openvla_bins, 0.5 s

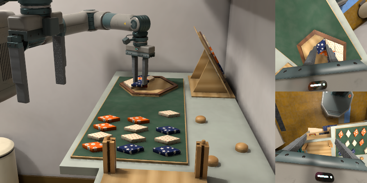R -215 -9 761, 0 95 32, 37 -30 88, 128. L 11 -48 1518, 0 95 32, -80 -20 57, 40. Base. Camera 500, 0 -95 -32

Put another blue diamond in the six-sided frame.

128 128 128 128 128 128 255 128 133 131 129 128 127 59 128 128 128
